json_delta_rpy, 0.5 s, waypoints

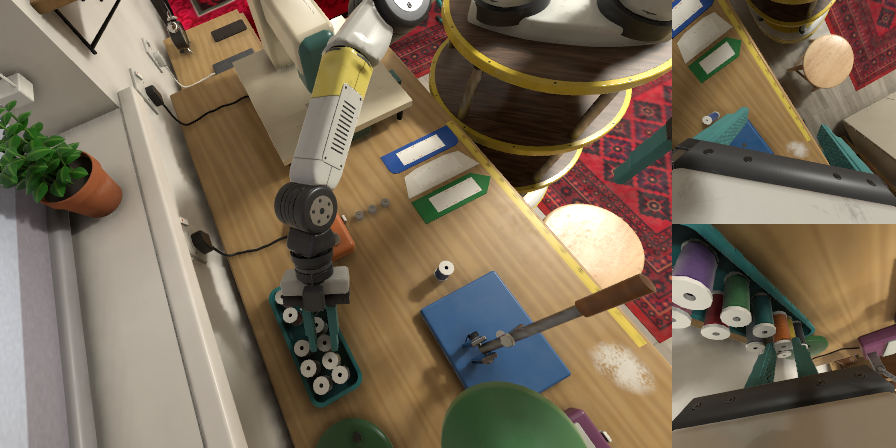R 946 -318 77, 67 24 -71, -34 94 0, 27. L 606 99 272, 0 0 -100, 0 100 0, 110. Camera 948 -224 686, -35 -22 -91, -32 94 -11

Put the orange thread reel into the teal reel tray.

{"right": {"position": {"x": -0.9, "y": -0.2, "z": -10.5}, "grip": 0.20}, "left": {"position": {"x": 0.0, "y": -0.1, "z": 0.1}, "rotation": {"roll": -0.1, "pitch": -0.1, "yaw": 0.0}}}
